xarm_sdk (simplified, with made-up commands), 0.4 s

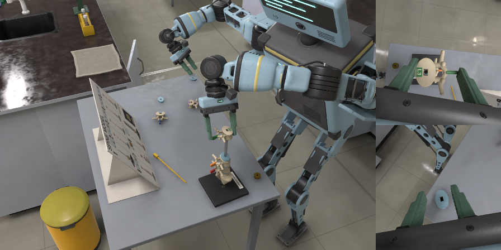R 225 -540 56, -28 60 -75, 90 43 0, 43. L 580 71 284, 20 45 -87, 92 -40 1, 67. Base. Camera 1137 655 1057, -44 -60 -67, -80 61 -2
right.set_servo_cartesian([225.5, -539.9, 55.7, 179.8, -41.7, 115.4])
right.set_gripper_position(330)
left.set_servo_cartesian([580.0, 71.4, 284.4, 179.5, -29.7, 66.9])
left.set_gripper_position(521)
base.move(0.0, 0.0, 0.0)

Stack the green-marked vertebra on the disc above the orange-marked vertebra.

right.set_servo_cartesian([225.5, -540.0, 55.7, 179.8, -41.7, 115.5])
left.set_servo_cartesian([580.0, 71.1, 267.1, 179.5, -29.7, 66.9])
left.set_gripper_position(446)
